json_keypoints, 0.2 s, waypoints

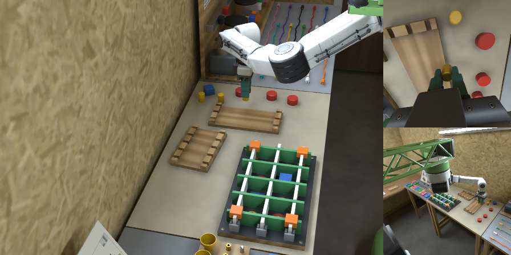R 774 -52 81, 0 0 -100, 1 -100 0, 22. Base. Camera 474 1520 1081, 25 -77 -59, -96 -28 -4
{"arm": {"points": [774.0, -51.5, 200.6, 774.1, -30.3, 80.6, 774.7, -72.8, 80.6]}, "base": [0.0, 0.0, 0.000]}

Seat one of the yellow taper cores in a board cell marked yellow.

{"arm": {"points": [753.1, -2.8, 218.8, 753.4, 7.3, 98.8, 753.7, -12.7, 98.8]}, "base": [0.3, -0.2, 0.000]}
